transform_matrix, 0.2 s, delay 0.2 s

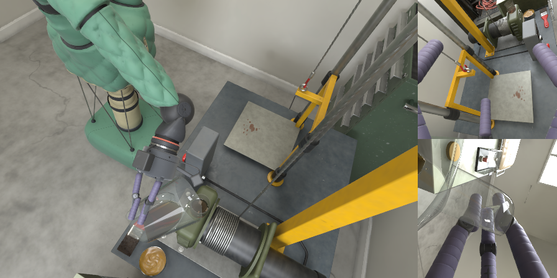R 631 -587 424, 16 -90 -41, 67 -21 71, 16. L 596 202 580, 31 -92 -26, -95 -29 -9, 102. Camera 765 -656 964, -15 50 -85, 88 46 11
right matrix: 0.727 0.668 0.160 0.631 0.390 -0.209 -0.897 -0.587 -0.565 0.714 -0.413 0.424; gripper: 0.016
left matrix: -0.009 -0.952 0.308 0.596 -0.275 -0.293 -0.916 0.202 0.961 -0.092 -0.259 0.580; gripper: 0.102

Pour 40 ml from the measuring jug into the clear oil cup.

right matrix: 0.728 0.666 0.161 0.631 0.391 -0.211 -0.896 -0.586 -0.563 0.715 -0.414 0.425; gripper: 0.000
left matrix: -0.010 -0.951 0.308 0.596 -0.275 -0.293 -0.916 0.202 0.961 -0.093 -0.259 0.580
